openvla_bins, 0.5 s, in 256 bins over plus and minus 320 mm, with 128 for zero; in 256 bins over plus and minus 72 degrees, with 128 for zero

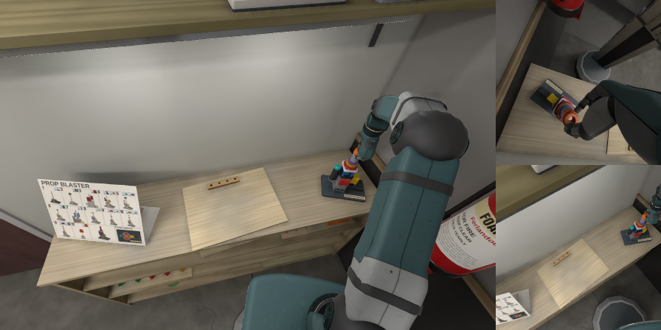R 449 -55 865, 13 4 99, -18 98 -2, 16, tips 16 25 125, 15 67 126, 6 44 69. Base. Head 11 51. Camera 927, 0 -63 -78

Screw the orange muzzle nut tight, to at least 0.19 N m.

128 128 128 128 128 128 71 127 126 128 128 131 128 128 128 129 128 128 128 128 128
